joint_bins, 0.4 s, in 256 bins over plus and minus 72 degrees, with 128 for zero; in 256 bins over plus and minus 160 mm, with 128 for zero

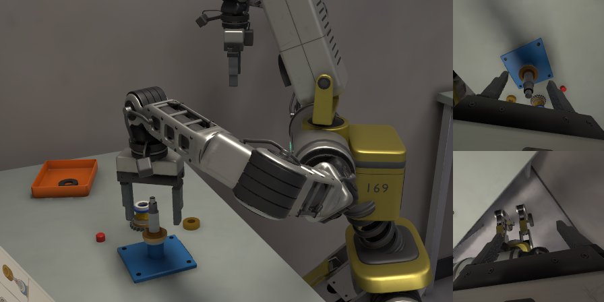R joints 1 136 47 109 -29 104 -132, 250 -220 230, 0 0 -100, 0 -100 0, 110. L joints 144 59 -121 110 120 -98 129, 369 275 96, 0 0 -100, 99 -12 0, 80. Torso joints 222. Base. Camera 159 1212 607, 7 -92 -38, -100 -8 -1

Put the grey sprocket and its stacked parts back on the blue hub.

128 128 128 128 128 128 128 255 133 116 132 113 138 120 126 185 127 128 128 128
